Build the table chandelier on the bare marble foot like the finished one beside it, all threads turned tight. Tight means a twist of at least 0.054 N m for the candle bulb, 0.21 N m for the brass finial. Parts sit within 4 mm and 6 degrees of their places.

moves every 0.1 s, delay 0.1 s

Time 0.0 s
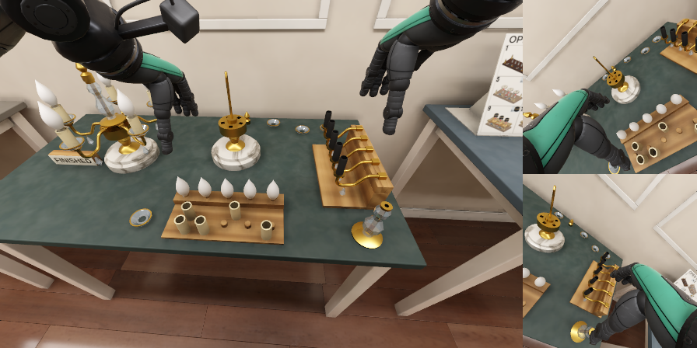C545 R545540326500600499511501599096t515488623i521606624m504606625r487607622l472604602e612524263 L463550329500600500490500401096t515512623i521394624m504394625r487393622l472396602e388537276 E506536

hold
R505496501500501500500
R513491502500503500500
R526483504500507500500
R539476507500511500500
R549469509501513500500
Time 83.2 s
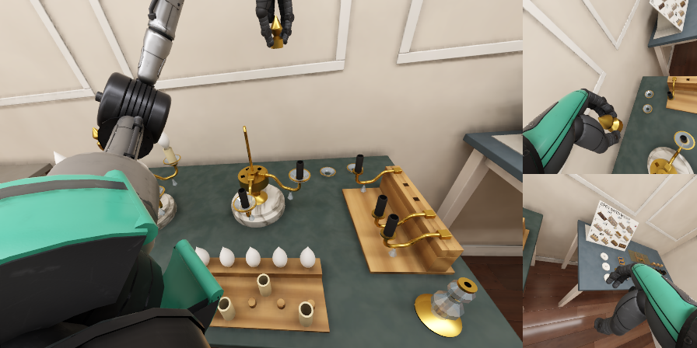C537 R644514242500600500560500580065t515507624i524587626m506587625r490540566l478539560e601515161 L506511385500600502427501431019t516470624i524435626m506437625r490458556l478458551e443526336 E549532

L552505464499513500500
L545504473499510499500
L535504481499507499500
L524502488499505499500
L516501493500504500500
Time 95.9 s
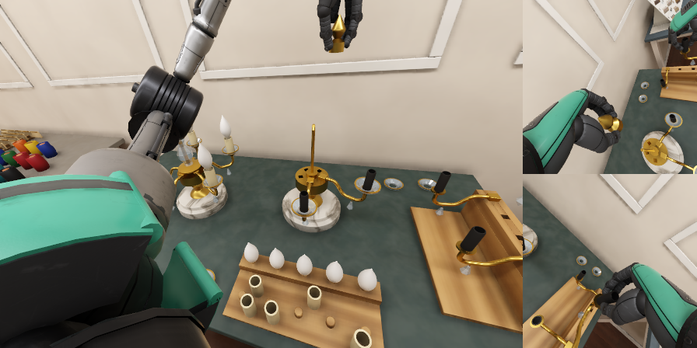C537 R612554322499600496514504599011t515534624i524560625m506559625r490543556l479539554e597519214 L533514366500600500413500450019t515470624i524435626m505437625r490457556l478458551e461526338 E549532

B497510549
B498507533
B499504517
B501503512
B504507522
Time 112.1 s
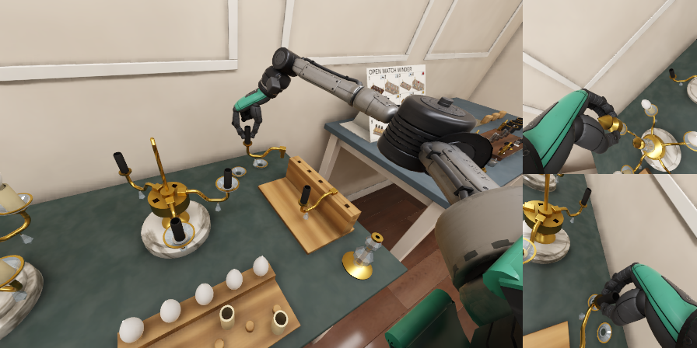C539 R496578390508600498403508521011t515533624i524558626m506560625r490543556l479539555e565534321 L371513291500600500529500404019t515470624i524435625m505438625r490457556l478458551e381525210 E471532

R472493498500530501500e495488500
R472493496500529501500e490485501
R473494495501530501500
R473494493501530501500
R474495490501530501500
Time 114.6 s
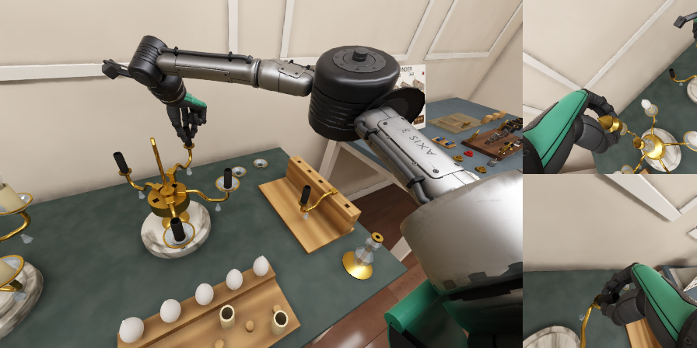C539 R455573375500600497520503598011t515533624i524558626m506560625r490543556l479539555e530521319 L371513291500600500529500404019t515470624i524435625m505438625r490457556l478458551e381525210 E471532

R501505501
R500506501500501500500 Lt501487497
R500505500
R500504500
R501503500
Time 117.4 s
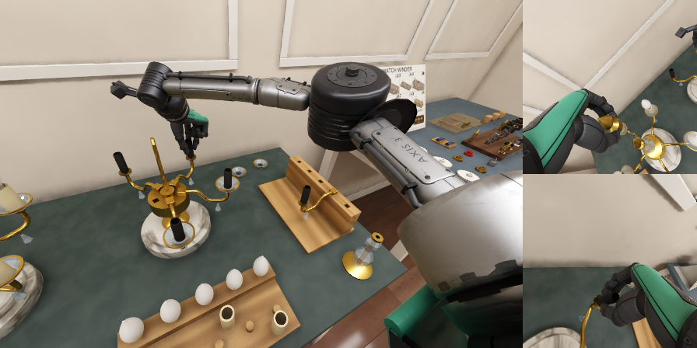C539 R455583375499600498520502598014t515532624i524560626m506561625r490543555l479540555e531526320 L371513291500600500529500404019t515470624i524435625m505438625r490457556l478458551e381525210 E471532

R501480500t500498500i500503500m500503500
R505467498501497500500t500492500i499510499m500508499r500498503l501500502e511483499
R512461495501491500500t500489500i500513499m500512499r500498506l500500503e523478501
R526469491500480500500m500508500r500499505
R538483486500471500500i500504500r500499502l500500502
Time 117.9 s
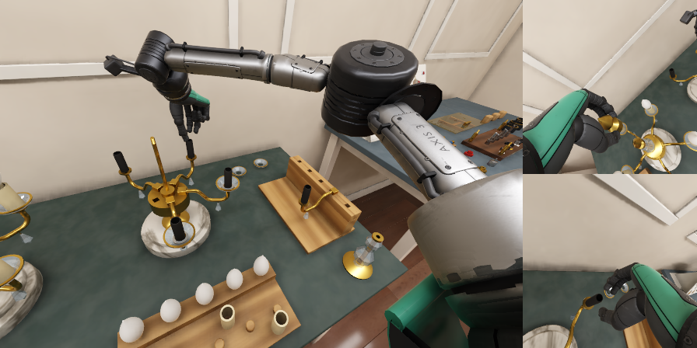C539 R459569373500600499511501599035t515523624i524572625m506573625r490541560l478540557e535519319 L371513291500600500529500404019t515470624i524435625m505438625r490457556l478458551e382525210 E471532

R545495484500466500500r500499505
R545501484500465499500l501500502
R544504484500464499500r500501503e567511489
R544506484500464500500r500500502e564512483
R544507484500464500500
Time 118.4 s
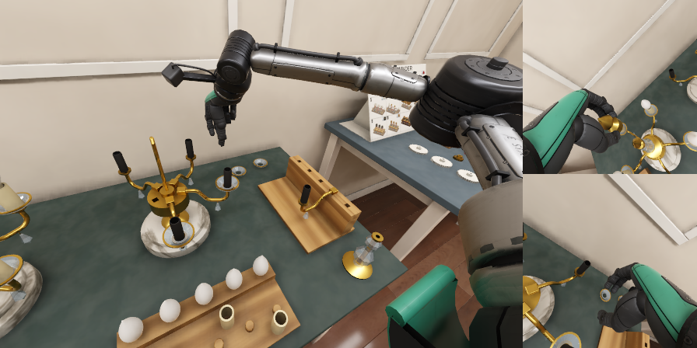C539 R480568365501600500453501588039t515520624i524574625m506574625r490541565l479540559e570520318 L371513291500600500529500404019t515470624i524435625m505438625r490457556l478458551e381525210 E471532

R545510484500465500500
R545511484500465500500
R544511484500464500500
R544511484499464500500
R544512485499464500500
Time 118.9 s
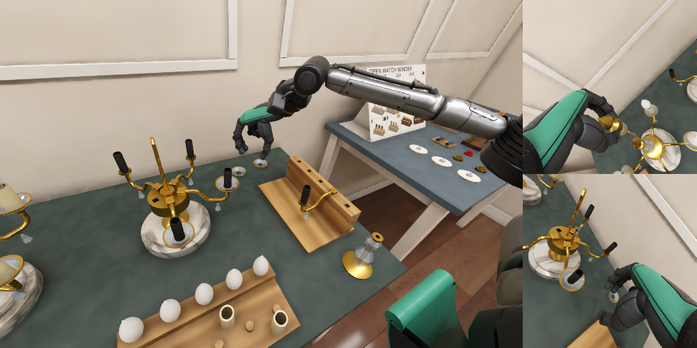C539 R503573357501600501410500544039t515520624i524574625m506574625r490540566l479540559e596529307 L371513291500600500529500404019t515470624i524435625m505438625r490457556l478458551e381525210 E471532

R545513485499465500500
R545513485500465500500
R544513485499465500500
R542514486499466500500
R536512488499471500500 Lt500487496m501504499
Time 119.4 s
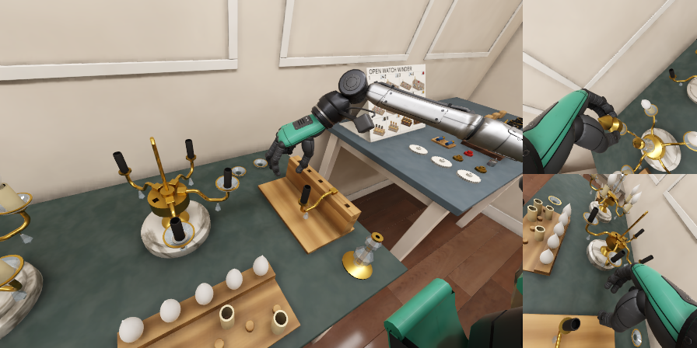C539 R525579349500600501401500484039t515520624i524574625m506574625r490540566l479540559e606534297 L371513291500600500529500404019t515470624i524435625m505438625r490457556l478458551e381525210 E471532

R529509490499477500500
R520507493499484499500
R513505496500490499500
R506502498500495499500
hold
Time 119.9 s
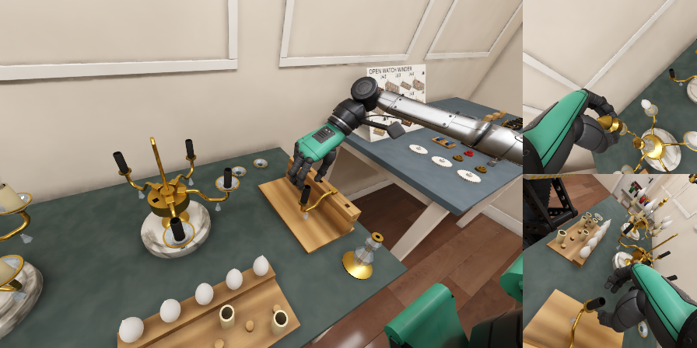C539 R536583345500600501411500454039t515520624i524574625m506574625r490540566l479540559e608535295 L371513291500600500529500404019t514470624i524435625m507437626r490457556l478458551e381525210 E471532

hold
Lt502487497m499505498
R500501500t500502500i500497500m500498500
R501508500499499500500t500504500i500495500m500495500
R501515501i500495500
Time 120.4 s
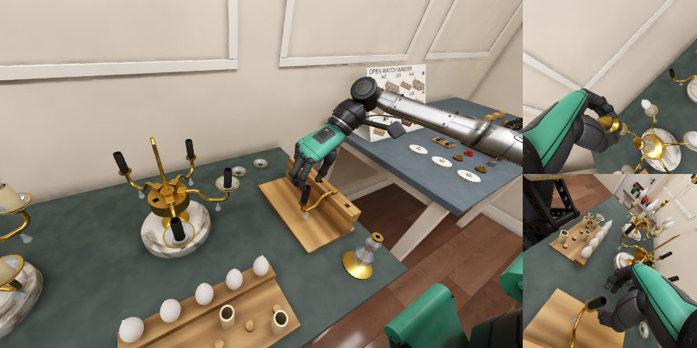C539 R537583345500600501412501453037t515521624i524572625m506573625r490540566l479540559e608535295 L371513291500600500529500404019t514470624i524435625m506437626r490457556l478458551e381525210 E471532

R501521501t500503500m500497500
R500522500
R500518499t501507499i499497499m500497499r500501498l500500498
R500512500t500499500i500499500m501500500r499500500l500499500
Rt500504499i500497499m500497499r500500499 Lt503487496
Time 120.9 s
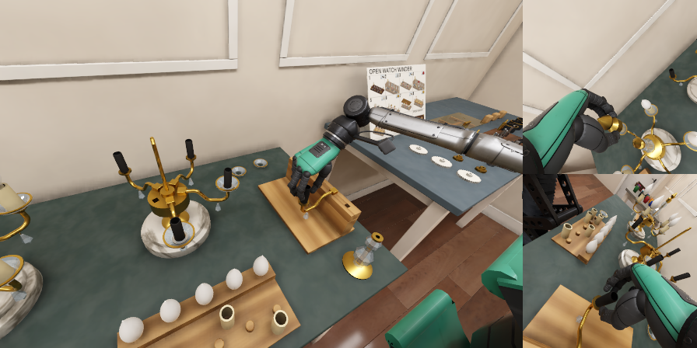C539 R537593345500600500412500452025t515527624i523567625m506568625r490540565l479540558e607536295 L371513291500600500529500404019t514470624i524435625m506437626r490457556l478458551e381525210 E471532

Rt500498501i500502501m500501501r500500501l500500501
Rt500499501
hold
Rt500502500i500497500m500497500
Rt500505500i500494500m500494500
Rt500505500i500494500
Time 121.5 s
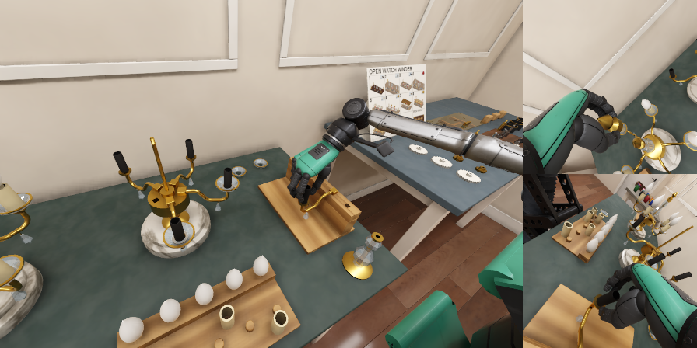C539 R537594345500600500412500452027t515526624i523568626m506568626r490540566l479539559e607536296 L371513291500600500529500404019t515470624i524435625m506437625r490457556l478458551e381525210 E471532

R500499499t500505500i500494500m500494500
Rt500504500i500494500m500494500
Rt500504500i500493500m500494500
Rt500503499i500497499m500498499
Rt501510497i499495497m500496497r500500498l500500498
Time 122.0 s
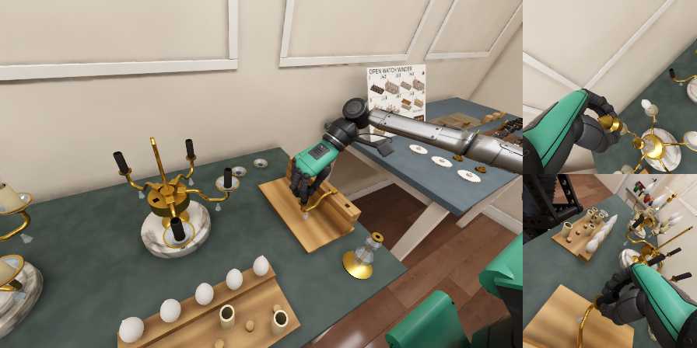C539 R537594345500600500412500452014t515531625i524560627m506560626r490540566l479539559e607536296 L371513291500600500529500404019t515470624i524435625m506437625r490457556l478458551e381525210 E471532

Rt501515495i498493497m500494496r500500497l501500497
Rt501516495i498493497r500500497
Ri498491497m499492497r500500497l501501497
Rr500500497
Rt502515495i499491497r500500497l500500498
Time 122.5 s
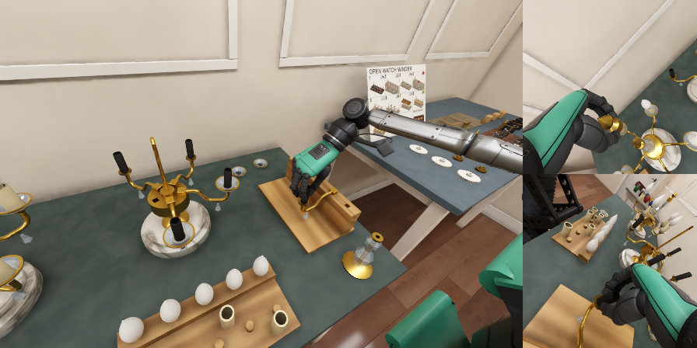C539 R537594345500600500412500452011t515533624i524559625m507559625r490540563l479539557e607536295 L371513291500600500529500404019t515470624i524435625m506437625r490457556l478458551e381525210 E471532

Rm500493497r500500497l500500498
hold
Rr500501497l500501498
hold
R500498500501500498500
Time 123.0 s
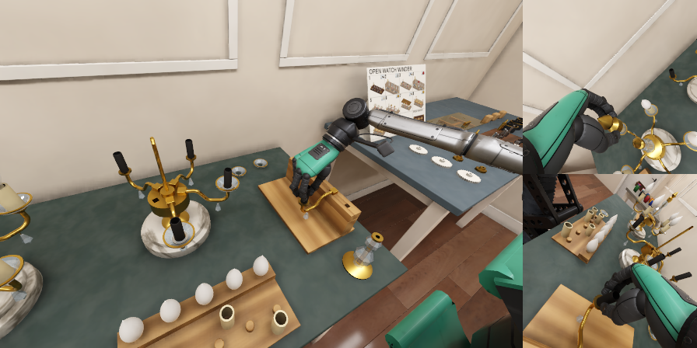C539 R537594345500600500412500452011t515533624i524559625m506559625r490540558l479540553e607536295 L371513291500600500529500404019t515470624i524435625m506437625r490457556l478458551e381525210 E471532

R499497499502500496500r499501499l500501499
R499496499503500495500
R499496499503500495500
R499495499502500496500r500502499
R500493499
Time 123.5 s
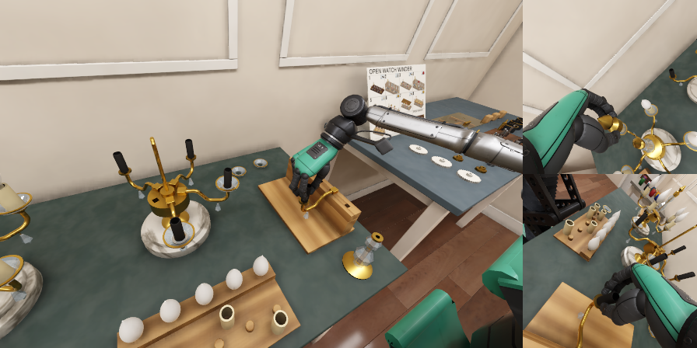C539 R537593345506600503412507453011t515533624i524559625m506559625r490542556l478542551e607536296 L371513291500600500529500404019t515470624i524435625m506437625r490457556l478458551e381525210 E471532

R500490500
R501488500
R500485500
R500485500
R500490499
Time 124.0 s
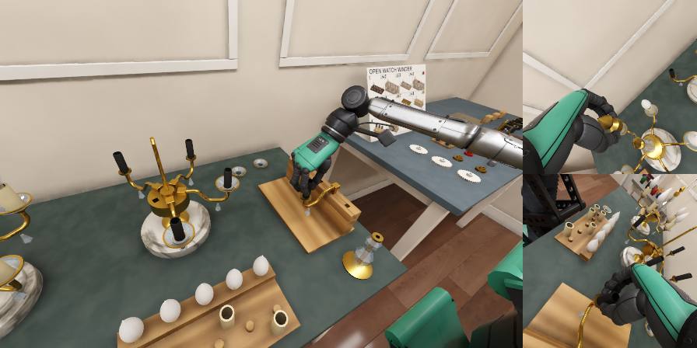C539 R537588345508600504412509453011t515533624i524559625m506559625r490543556l478542551e607535296 L371513291500600500529500404019t515470624i524435625m506437625r490457556l478458551e381525210 E471532

hold
R501499500
hold
R500499500l501499502
Lt501487496
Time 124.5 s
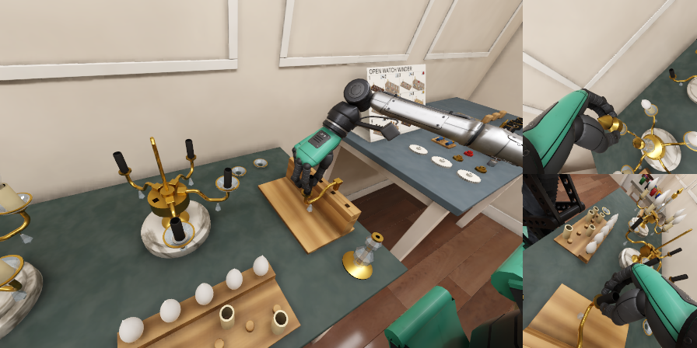C539 R537585345508600504412509453011t515533624i524559625m506559625r490543556l478542551e607535296 L371513291500600500529500404019t515470624i524435625m506437625r490457556l478458551e381525210 E471532

Rl501499502
Rl501499502
hold
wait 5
R496496496
R491492492
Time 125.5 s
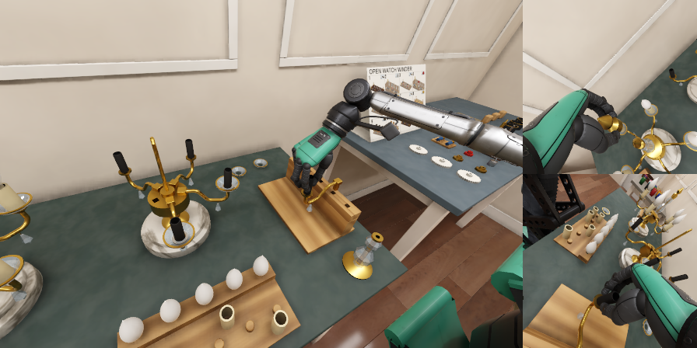C539 R537585345508600504412509453011t515533624i524559625m506559625r490543556l479540554e607535296 L371513291500600500529500404019t515470624i524435625m506437626r490457556l478458551e381525210 E471532

R484486487500499500500
R477481482500498500500
R468475476500497501500
R461471473500496501500
R457469472500496501500
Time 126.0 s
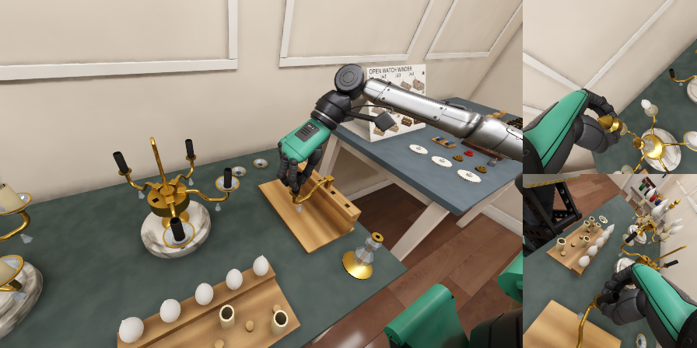C539 R525576337507600504414508450011t515533624i524559625m506559625r490543556l479540554e605534298 L371513291500600500529500404019t515470624i524435625m506437626r490457556l478458551e381525210 E471532

R456469473500496501500
R455469474499496501500e475489522
R454470476499496501500e470485523
R452470479500496501500
R451470481500496501500
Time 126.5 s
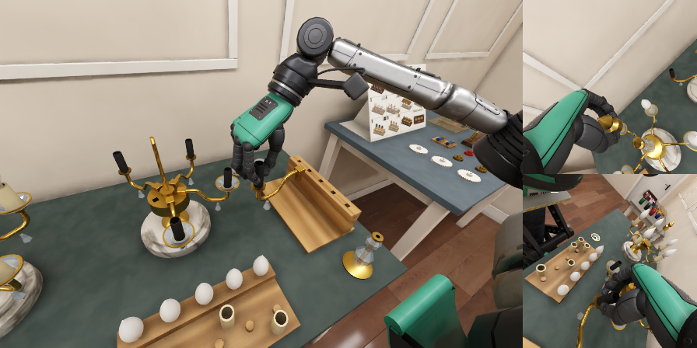C539 R501560324506600504418507443011t515533624i524559625m506559625r490543556l479540554e594529308 L371513291500600500529500404019t515470624i524435625m506437626r490457556l478458551e381525210 E471532

R450472482500496501500
R449472484500497501500e455484518
R448474486500496501500e453480514
R447475488500496501500
R446478490500496501500
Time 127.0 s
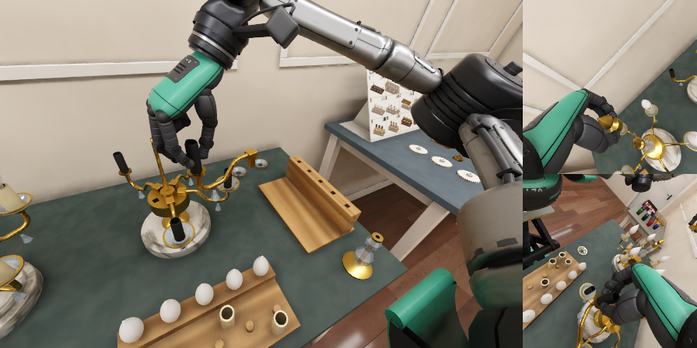C539 R475547316504600504422506438011t515533624i524559625m506559625r490543556l479540554e571521318 L371513291500600500529500404019t515470624i524435625m506437626r490457556l478458551e381525210 E471532

R445480492500496502500
R443483495500496502500e443489499
R442488498500496502500e441490494
R441496501500496501500e440494490
R443507503500496501500e441499486
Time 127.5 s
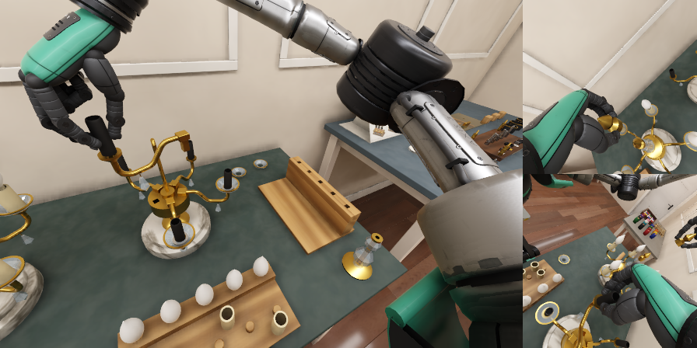C539 R448539313502600504426504433011t515533624i524559625m506559625r490543556l479540554e541514319 L371514291499600500529500404019t515470624i524435625m506437626r490457556l478458551e381525210 E471532

R452523505500496501500
R463538505
R480551504501499502500
R493556503e501526507
R501552503e507522508
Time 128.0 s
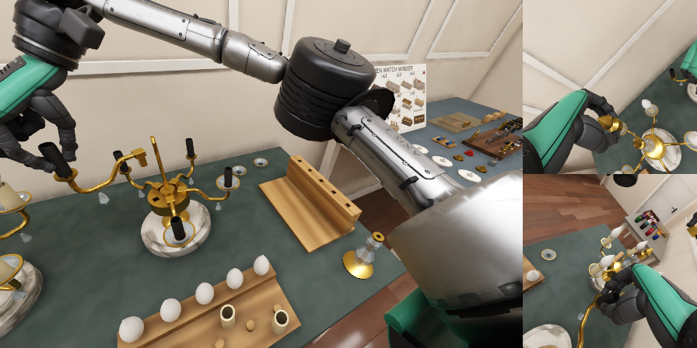C539 R426555314501600503430503429011t515533624i524559625m506559625r490543556l479540554e520519314 L371513291500600500529500404019t515470624i524435625m506437626r490457556l478458551e382525210 E471532

R501542501e506518505
R501530500500500500500e504513503
R500520500
R501509500
R501503500
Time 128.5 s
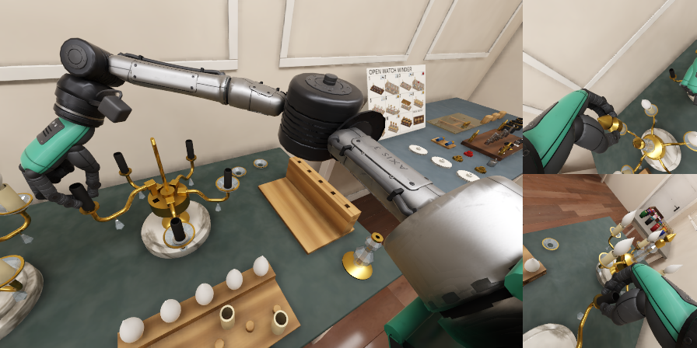C539 R426572315501600503430503429011t515533624i524559625m506559625r490543556l479540554e522528317 L371513291500600500529500404019t515470624i524435625m506437626r490457556l478458551e381525210 E471532

hold
hold
R500503499 Lm500506498
R499506499
R499508499
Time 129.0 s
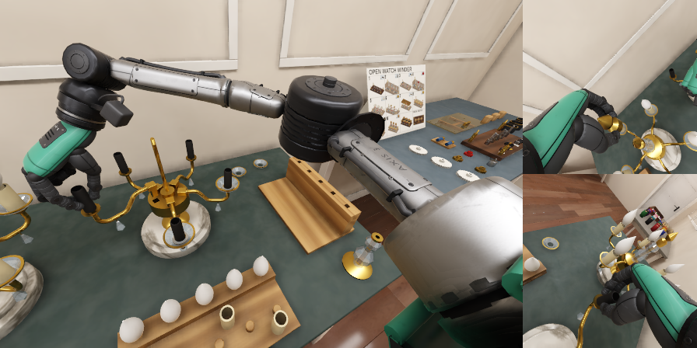C539 R426574314501600503430503429011t515533624i524559625m506559625r490543556l479540554e522529317 L371513291500600500529500404019t515470624i524435625m506438625r490457556l478458551e381525210 E471532

R500506499
R501504499
R501503499
R500503500
R500504500
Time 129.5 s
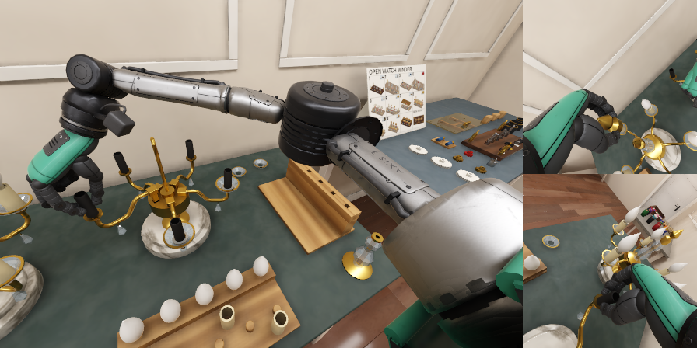C539 R426577314501600503430503429011t515533624i524559625m506559625r490543556l479540554e522531317 L371513291500600500529500404019t515470624i524435625m506438626r490457556l478458551e381525210 E471532

hold
hold
hold
hold
R501503500499499500500
R502506500499499501500
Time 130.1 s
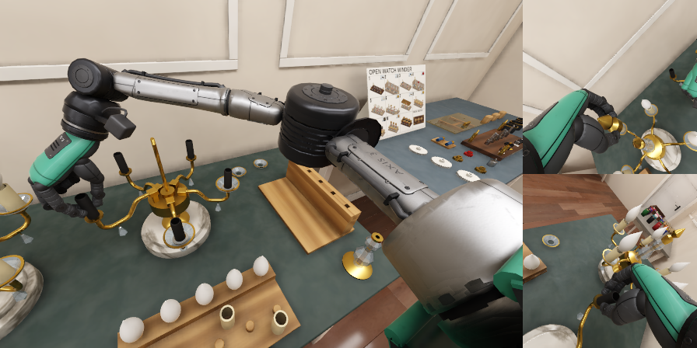C539 R426578314501600503430503429011t515533624i524559625m506559625r490543556l479540554e522532317 L371513291500600500529500404019t515470624i524435625m506438626r490457556l478458551e381525210 E471532

R502509500499499501500
R501509499
R500509499
R500507499
hold
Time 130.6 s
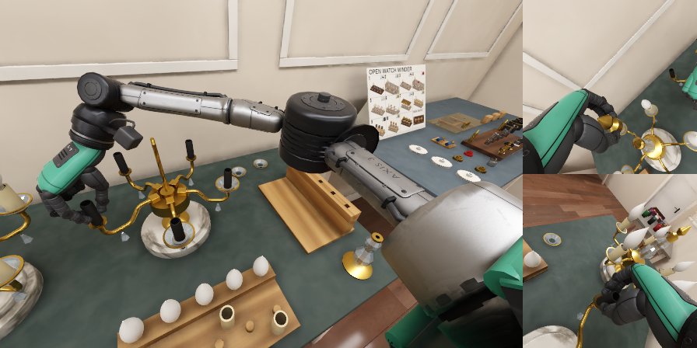C539 R426583314500600502431501428011t515533624i524559625m506559625r490543556l479540554e522534317 L371513291500600500529500404019t515470624i524435625m506438626r490457556l478458551e381525210 E471532

R501501500
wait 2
Rt501508498i499496499m500496499l500499501
R501499500t500499500i500499500m500499500l500500501
R501498500i500501500m500501500l500501500
R501496500t500499500i500501500m500502500l500501499
R500489500t500498500i500502500
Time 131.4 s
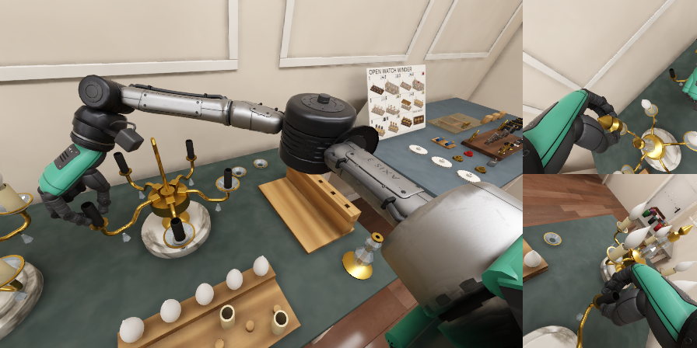C539 R426583314500600502431501428014t515531624i525560626m506560626r490544556l478540554e522535317 L371513291500600500529500404019t515470624i524435625m506438626r490457556l478458551e381525210 E471532

R501480500t500497500i500502500m500502500e500488500
R505467499t500492500i500510499m500509499r500500503l501499502e504481501
R513458499500499500500t500487500i499515499m500516499r500498506l501499504
R533462499500498500500t500487500i499515500m500517499r500496505
R552475499499496500500i499508500m500509500r500498505l500500503
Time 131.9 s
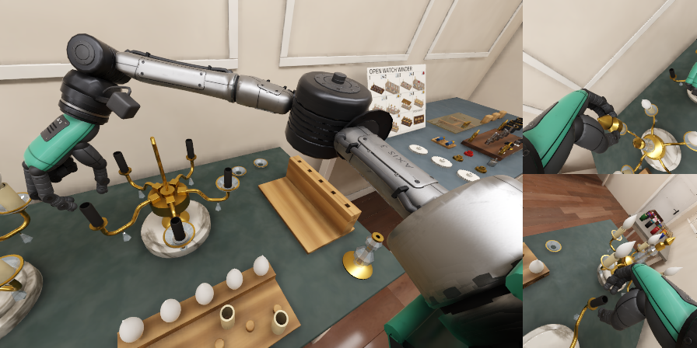C539 R430569314499600502432501427038t515521624i524574625m506574625r490542560l479539557e524528318 L371513291500600500529500404019t515470624i524435625m506438626r490457556l478458551e382525210 E471532

R564488499499496499500m500502500r500501503e559497512
R567496499499495499500t500499500r500501503e560501508
R567503498499495499500r500500502e561505503
R566507498499495499500l501500501e560509498
R566510498499495499500r500499501e560507492
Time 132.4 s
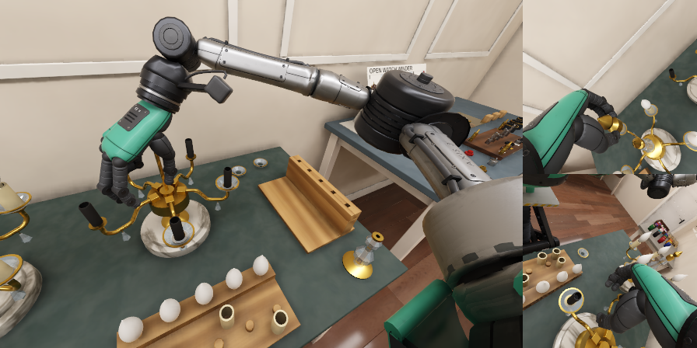C539 R462565313499600502437501422049t515515624i524579625m506579625r490541565l478539559e553527322 L371513291500600500529500404019t515470624i524435625m506438626r490457556l478458551e381525210 E471532

R566514498499495499500
R564519498499495499500
R562524499499495499500
R559529499499496499500
R553534499499496499500
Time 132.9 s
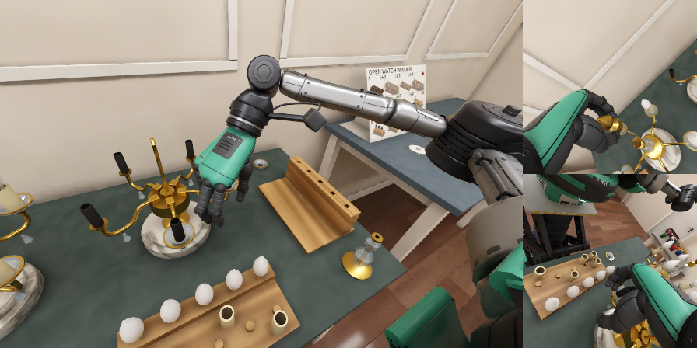C539 R491572313499600501443501418049t515515624i524579625m506579625r490540566l479539560e582533316 L371514291500600500529500404019t515470624i524435625m506438626r490457556l478458551e381525210 E471532

R540535499499497499500
R526531499499498499500
R513524500
R506518500
R502509500
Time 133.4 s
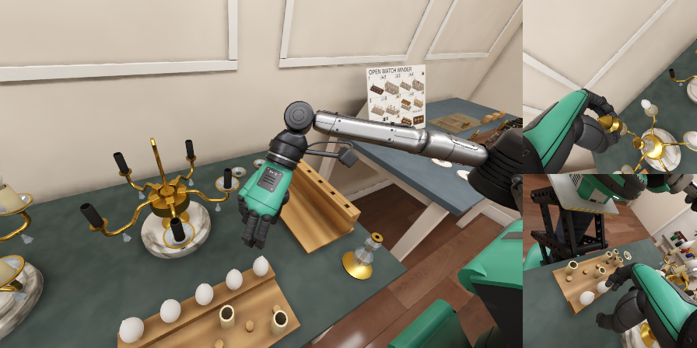C539 R509589312500600500447500415049t515515624i524579625m506579625r490540566l479539560e597538306 L371513291500600500529500404019t515470624i524435625m506438626r490457556l478458551e381525210 E471532

hold
hold
B500499499
B499493494
R500500500 B497482484
B495470472
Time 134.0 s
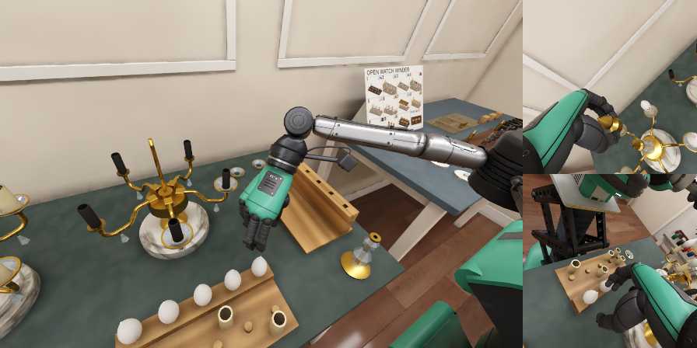C539 R510590312501600500447501415049t515515624i524579625m506579625r490540566l479539560e597538307 L371514291500600500529500404019t515470624i524435625m506438626r490457556l478458551e382525210 E471532

B493460463
B491452456
B490448453
B490449452
B491453456
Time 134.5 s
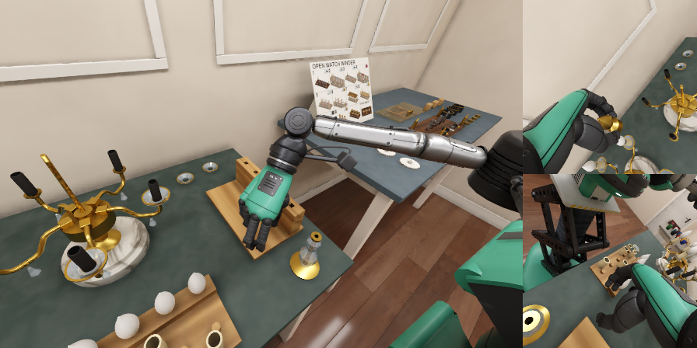C539 R510591312500600500447500415049t515515624i524579625m506579625r490540566l479539560e597538306 L371514291500600500529500404019t515470624i524435625m506438626r490457556l478458551e381525210 E471532

B492460462
B494470471
B497482482
hold
hold
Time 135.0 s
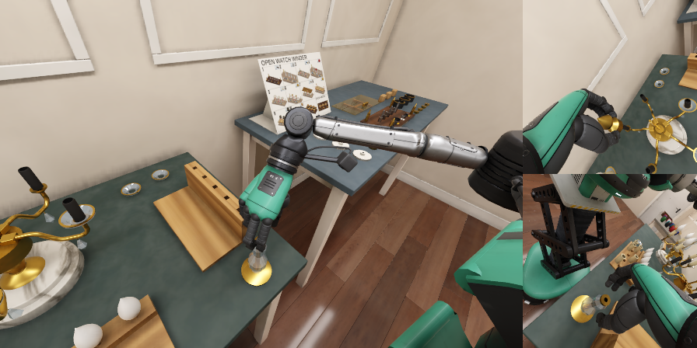C539 R509591312500600500447500415049t515515624i524579625m506579625r490540566l479539560e595538306 L371513291499600500529500404019t515470624i524435625m506438626r490457556l478458551e379525210 E471532

hold
hold
Lt502488497m501506497
hold
hold
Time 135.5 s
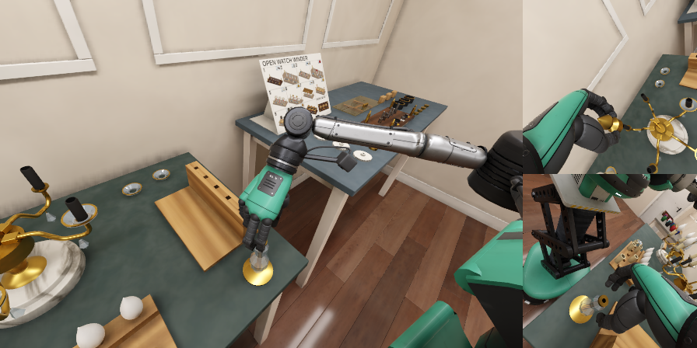C539 R510591312500600500447500415049t515515624i524579625m506579625r490540566l479539560e596538306 L371513291500600500529500404019t515470624i524435625m506438625r490457556l478458551e381525210 E471532

hold
E501500
E513500
E539500
E574500
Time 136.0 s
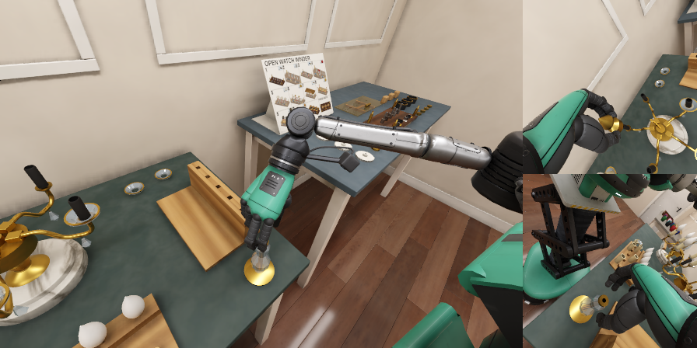C539 R512591312500600500445500416049t515515624i524579625m506579625r490540566l479539560e599538304 L373513294500600500526500404019t516471624i524436625m507438625r490457556l478458551e381525213 E473532

E607501
E630501
E637501
E628500
E604500
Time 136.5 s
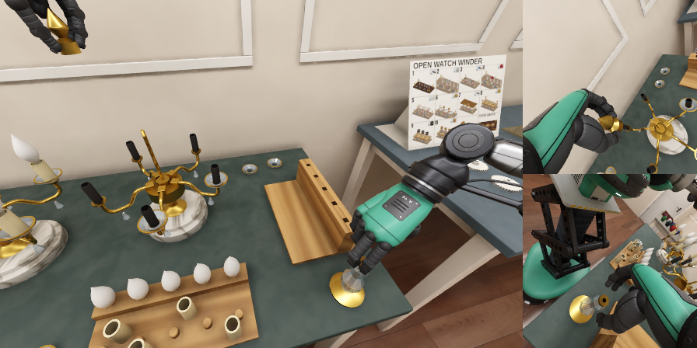C540 R556590292500600500409500459049t515515624i524579625m506579625r490540566l479539560e625538239 L429513352500600500471500404019t516471624i524436625m507438625r490457556l478458551e392525279 E505532

E568500
hold
hold
hold
hold
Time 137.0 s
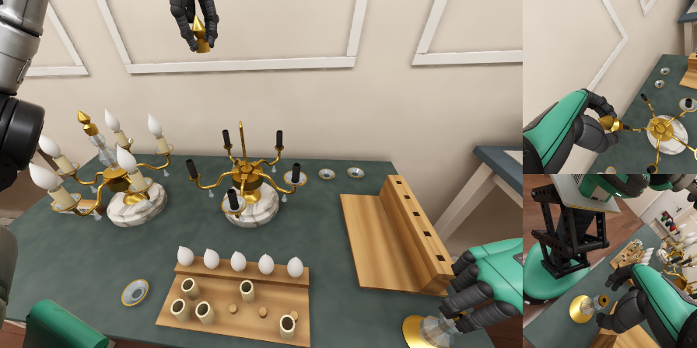C540 R573590273500600500401500488049t515515624i524579625m506579625r490540566l479539560e623538202 L469513367500600500444500417019t516471624i524436625m507438625r490457556l478458551e413525308 E523532

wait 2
R498504502t500502500i500498500m500499500
R496509504i500499500
R497517503t500506500i500497500m500497500r500500499l500500499
R499521502t500502500i500498500m500498500r500500501l500499500
R500521500t500502500r500500501l500499500
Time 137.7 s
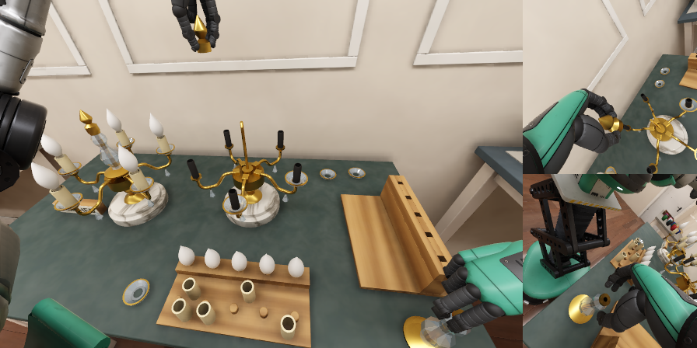C540 R572594274500600500401500488045t515517624i524577625m506578625r490540566l479539560e623539203 L470513367500600500444500417019t516471624i524436625m507438625r490457556l478458551e413525308 E523532

R500516500t500508499i500496500m500496500r500500499l500500499
R500512500t500502500i500499500m500499500r499500500l500501500
R499508500t500498500m500499500
R499504499r500500501
hold
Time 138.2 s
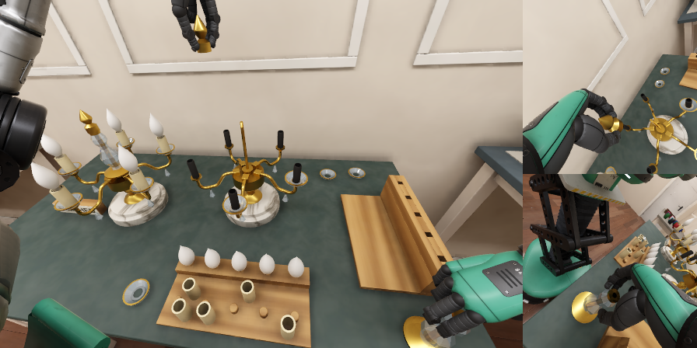C540 R572602274500600500401500488039t515521624i524574625m506575625r490540566l479539560e623542204 L470513367500600500444500417019t516471624i524436625m507438625r490457556l478458551e413525308 E523532

hold
Lt500486496m499504498
Rt500503500i500497500m500498500
R500500500t500508500i500492500m500492500
Rt500502500i500499500m500499500
Rt500508498i500497499m500497499r500500498l500500499
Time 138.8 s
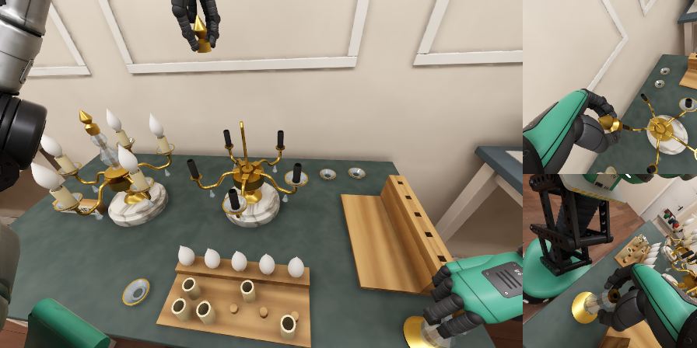C540 R572602274500600500401500488034t515522624i524571625m506571625r490540566l479539560e623542204 L470513367500600500444500417019t515470624i524436625m506438625r490457556l478458551e413525308 E523532

Rt500503500i500499500m500496500r500500499l500499500
Ri500501500m500496500r500500501
Rt500500501i499500500m500501500r500500501
Rt501508498i499496499m500498498r500500498l501501498 Lt502487496m500505498
R500498500t501510497m500496498r500500497
R500491500t500508498m500497499r500500497l501501497
